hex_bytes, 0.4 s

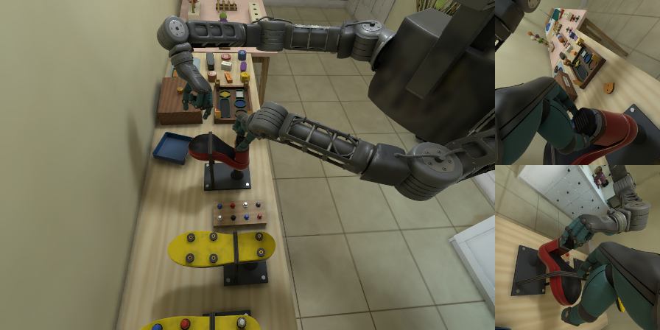R -133 534 608, -20 92 -34, 86 0 -51, 39, tips 15 9 124, 16 84 125, 6 43 74, -10 40 67. L 10 600 548, -39 92 -3, 8 0 -100, 21, tips 15 -22 124, 15 -72 125, 6 -44 64, -10 -41 57. Base. Camera 804, 5 80 60, 100 -6 0

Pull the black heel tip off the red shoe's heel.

8008008008008008009728008008008008008008008008008008008007CF807782800800800F088008008008008008008008008007F37F67F9800800800
